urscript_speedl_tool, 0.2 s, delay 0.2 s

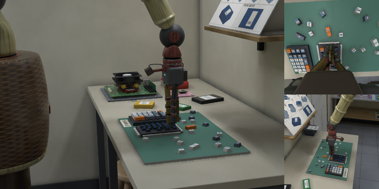R 92 428 1485, 0 100 0, 21 0 -98, 0. Base. Camera 483, -1 23 97, 100 3 0

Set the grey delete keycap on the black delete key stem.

speedl(in_tool([0.128, -0.190, -0.004, 0.00, 0.00, 1.44]), a=5)
rq_move(209)
set_base([0.000, 0.000, 0.00])
